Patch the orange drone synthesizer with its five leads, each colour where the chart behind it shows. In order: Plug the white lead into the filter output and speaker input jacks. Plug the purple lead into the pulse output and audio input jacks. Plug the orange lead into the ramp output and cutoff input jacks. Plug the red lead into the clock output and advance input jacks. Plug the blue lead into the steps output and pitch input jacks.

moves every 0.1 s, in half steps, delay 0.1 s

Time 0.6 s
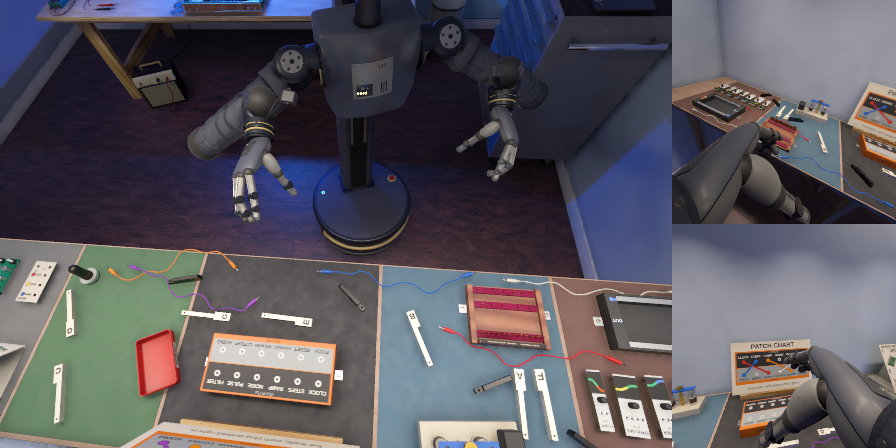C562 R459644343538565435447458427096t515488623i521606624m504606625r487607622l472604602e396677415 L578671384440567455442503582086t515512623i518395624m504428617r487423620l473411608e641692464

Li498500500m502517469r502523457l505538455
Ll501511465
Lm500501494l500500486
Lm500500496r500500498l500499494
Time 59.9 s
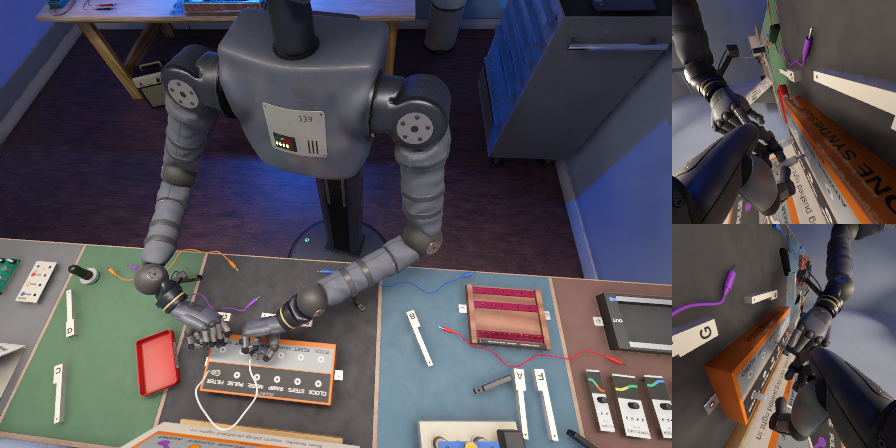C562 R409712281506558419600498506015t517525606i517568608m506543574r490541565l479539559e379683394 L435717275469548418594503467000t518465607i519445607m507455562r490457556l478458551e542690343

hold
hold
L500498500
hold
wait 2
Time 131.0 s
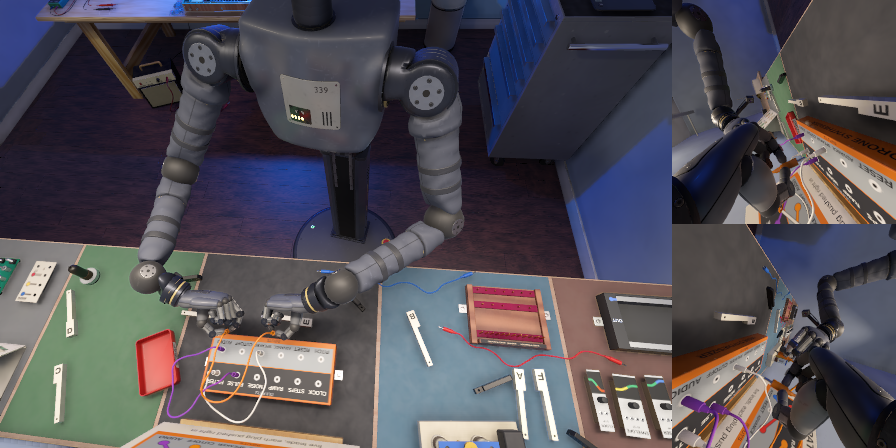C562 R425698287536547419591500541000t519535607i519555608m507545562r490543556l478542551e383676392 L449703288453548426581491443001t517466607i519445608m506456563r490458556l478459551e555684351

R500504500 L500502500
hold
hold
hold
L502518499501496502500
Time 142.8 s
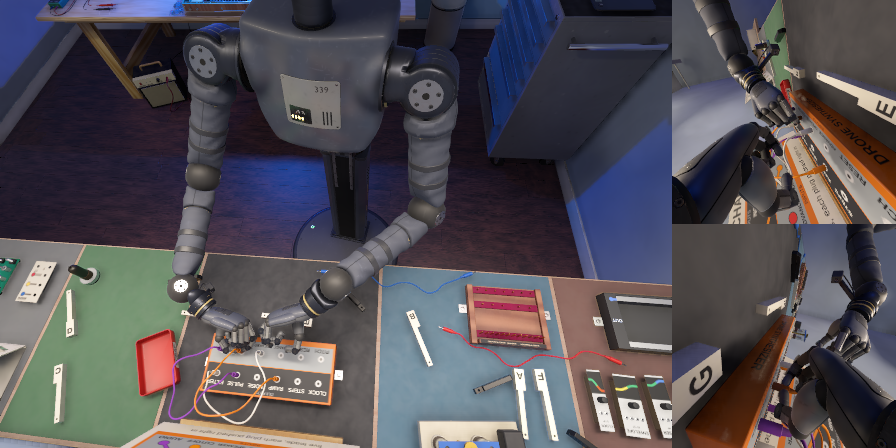C562 R425722279516547413599493515000t517537606i519556608m507545562r490543556l478542551e396684392 L452707279476549416596500473016t517474607i517432608m506456574r491460566l479461559e546690361

R498522501502500499500
R500522503
R500522503
hold
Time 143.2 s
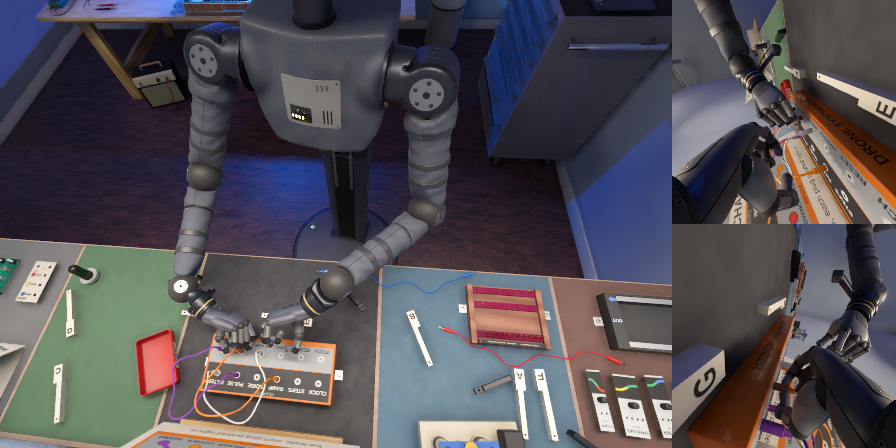C562 R425722279517546413599492515000t516537606i518556608m507545562r490543556l478542551e397684391 L452707279476549416596500473016t517474607i517432608m506456574r491460566l479461559e546690361

hold
R500510503504500505500
R501500502504500512500
R501496502
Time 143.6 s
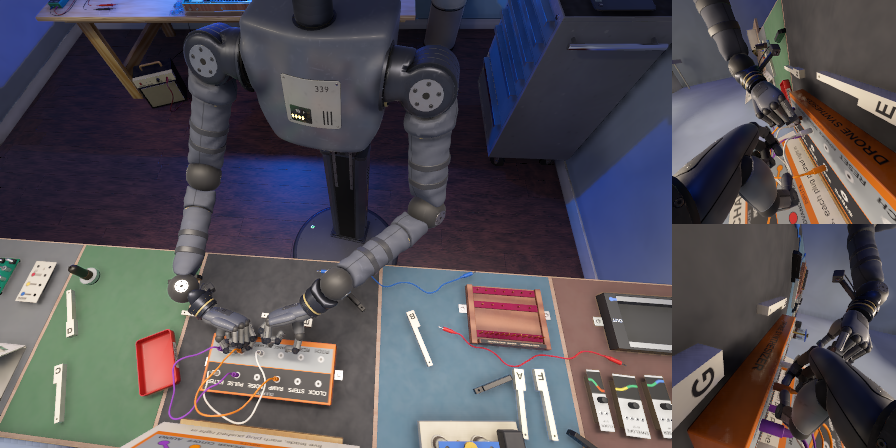C562 R425722279515548413599494514000t516537606i519556608m507545562r490543556l478542551e396684392 L452707279476549416596500473016t517474607i517432608m506456574r491460566l479461559e546690361

R501496502
Rt504521486
hold
hold
R500500503 L511490504503500500500
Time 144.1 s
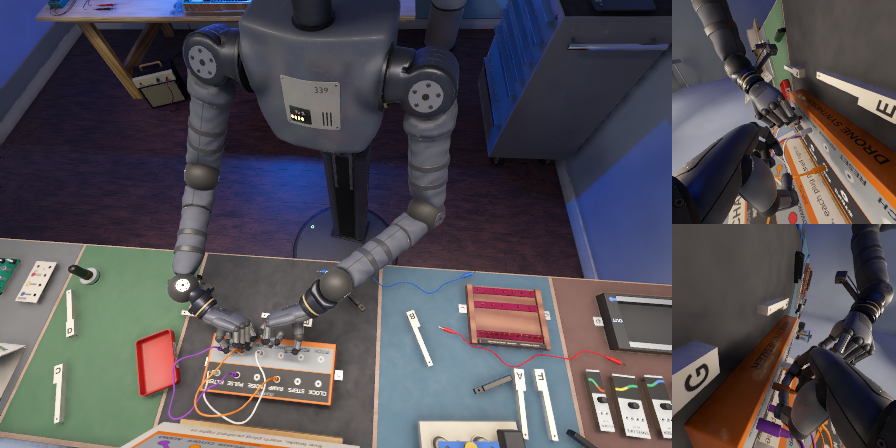C562 R425722279514548414599497514000t517536606i519556608m507545562r490543556l478542551e395684392 L452707278476549416596500473016t517474607i517432608m506456574r491460566l479461559e546690361

R500502503t502516490i503484489 L525480505506498501500
Rt501506497i501494497 L538472508510498502500
R501500502t500499500i500501500 L543466512514500501500
Rt500498500i499502500 L544462510516500500500
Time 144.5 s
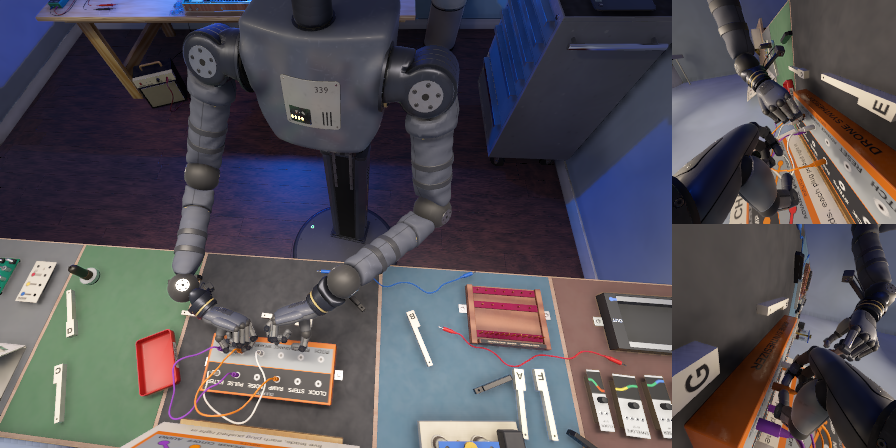C562 R425722279514548414599496514000t517536606i519556609m507545562r490543556l478542551e395684392 L458703280476553419596503474016t517474607i517432608m506456574r490460566l479461559e550690362

R500498503t500499500i500500499 L543460509517498502500
R496484521t500499500i500501500 L543462509517496502500
R493468542501502502500t500494500i499507500m500499502r500499501l500499501 L543462509518496500500
R487448560508508501500t500491501i498511500m500499505r500499502 L543460512518496500500
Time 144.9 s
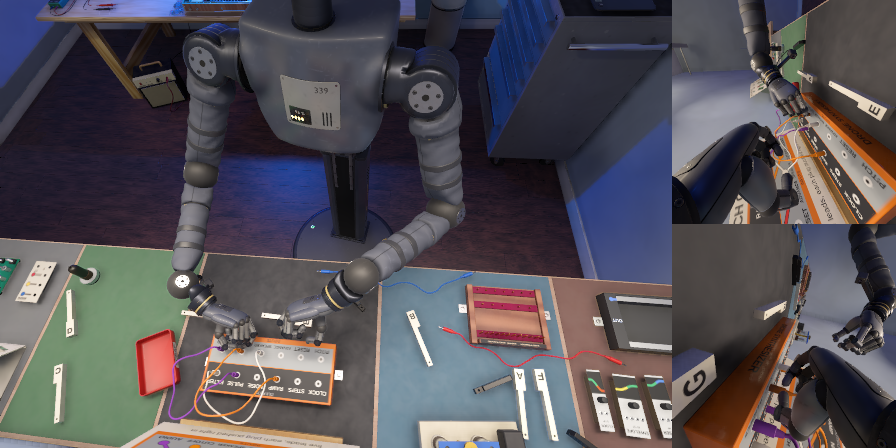C562 R424720282514549414599497514002t516534606i518558608m507545563r490543556l478542551e394684394 L467695282477563426597507476016t517474607i517432608m506456574r491460566l479461559e558687360

R487432567517514499500i499509499m500499506r500498506l501498505 L541458513518496500500
R490422557522520498500t501497500m500500506r500499504l501499504 L542460510520494499500
R491418543524522498500m499500506r500498504 L540460508519494498500
R491418530526524497500m499499505r500498503l501499503 L540460508519492498500
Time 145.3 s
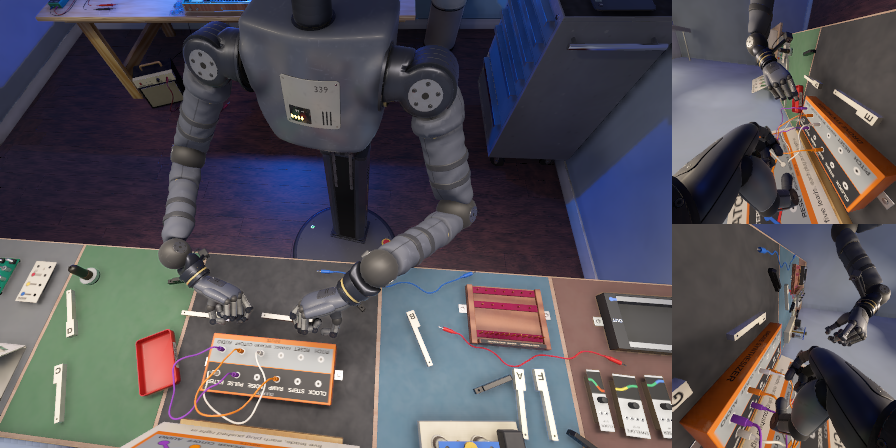C562 R421706295504559420600496502015t517526607i517568608m507544570r490541561l479540555e383681407 L477686285480573434598510481016t517474607i517432608m506456574r491460566l479461559e563684357

R492418525526524494500r500499503 L542460510519492498500e511488486
R490420526526524491500m500500502l500499503 L542458510519490498500
R488420530526524491500r500500502 L540458511517490496500
R487420534526522491500r500501502 L537458511515490496500
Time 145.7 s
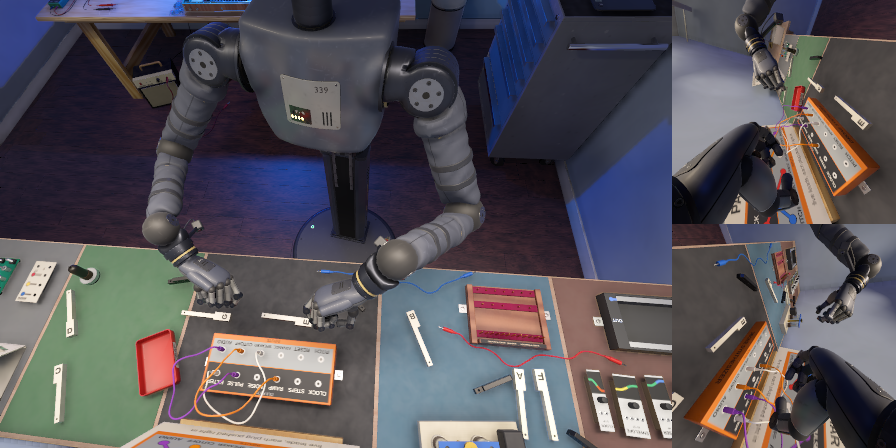C562 R419689302494574433598493483015t517526607i517568608m506543574r490539564l479539558e376675408 L486678288485581444599511489016t517474607i517432608m506456574r491460566l479461559e567681354

R485420535528520490500 L537460511513490497500
R485428535524518491500 L533462509512492498500
R488436533519516492500 L528470509512494498500
R489454524513510494500 L521478506
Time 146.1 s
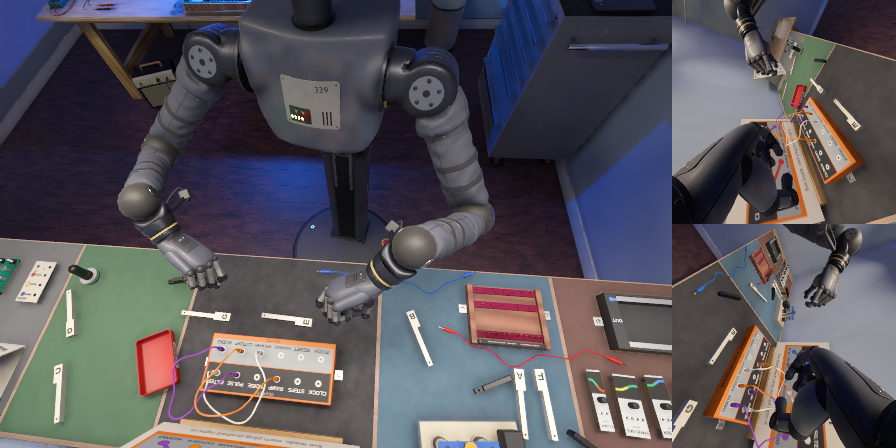C562 R416673310490585448594492468015t517526607i517568608m506544574r490540566l478538559e370669405 L494670290490586451599509496016t517474607i517432608m506456574r490460566l479461559e570678349

R493472516507504497500 L513486503504498499500
R496486508504502499500 L506494501
R498492504 L503496500
hold
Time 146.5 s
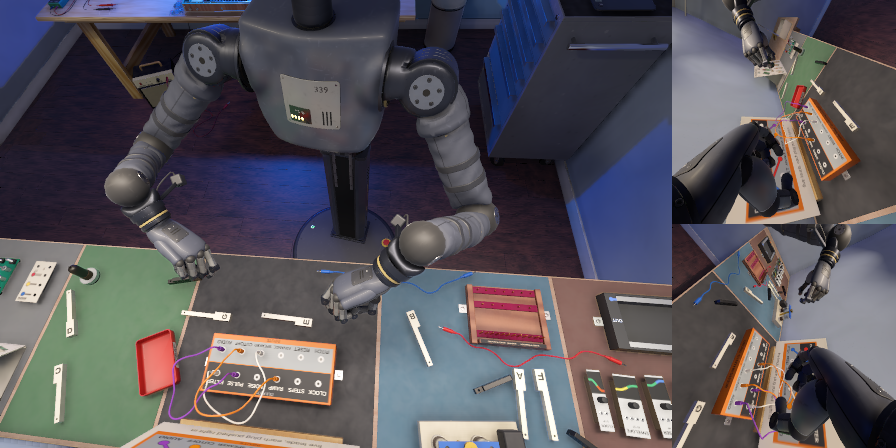C562 R414667314490588453593491464015t517526607i517568608m506544574r490540566l478538559e367666403 L496667291491588453600509497016t517474607i517432608m506456574r491460566l479461559e571676348

hold
hold
L521514501503492500500t500498499i500502499
L544530503507486502500t500492497i501508497m500500498r500499498l500500499
L565544504511478504500t500497499i500503499m500501500r500500499l500499500e535514565
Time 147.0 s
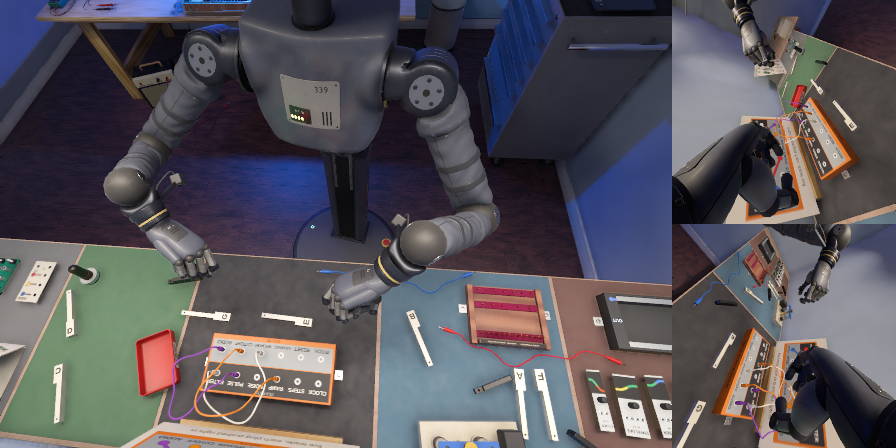C562 R414667314490588453593491464015t517526607i517568608m506544574r490540566l478538559e367666403 L498668291492588454600509500015t517474606i517432608m506456574r491460566l479461559e573676349

L578550504512472506500t501491497i501508497m500500498r500500498l500499498e533514576
R501498502 L578552504514470504500t500501501i500501501m500500501r500500501l500500501e531512576
L572550503514468504500t501496499i501506498m500500498r499500498l500500499
L568548501514468504500t500505502i499495502m500500502r500500501l500500501
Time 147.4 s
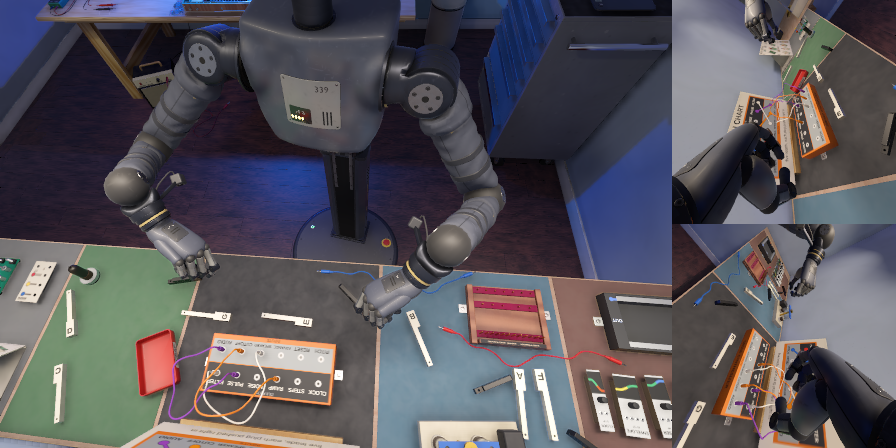C562 R414667314490588453593491464015t517526607i517568608m506544574r490540566l478538559e367666403 L513678292496592461597512519004t518466604i518439605m506456572r491460565l479460558e580679364

L567546503515468503500r500500501l500500501
L565544501515468503500
L565544501514468504500
L564542502514468504500e495508545
